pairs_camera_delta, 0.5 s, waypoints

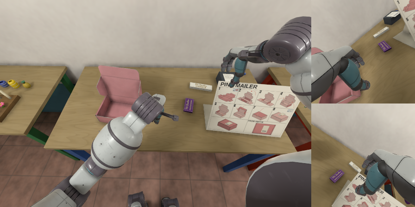R 319 -123 586, 0 57 82, 1 -82 57, 75, tips 22 10 153, 30 106 155, 6 106 155. L 15 54 696, 0 58 82, -18 80 -57, 65, tips 21 -16 153, 30 -101 155, 5 -101 154. Base. Head -9 54. Camera 1532, 0 -58 -81

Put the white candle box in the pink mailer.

R: position x=-1 y=+0 z=+0 grip=+1 thumb thumb_x=+0 thumb_y=+0 thumb_z=+0 index index_x=+0 index_y=+0 index_z=+0 middle middle_x=+0 middle_y=+1 middle_z=-1 | L: position x=+0 y=+0 z=+0 grip=+1 thumb thumb_x=+0 thumb_y=+0 thumb_z=+0 index index_x=+0 index_y=+0 index_z=+0 middle middle_x=+0 middle_y=+0 middle_z=+0 | base forward=+11 left=-80 turn_left=+3.5
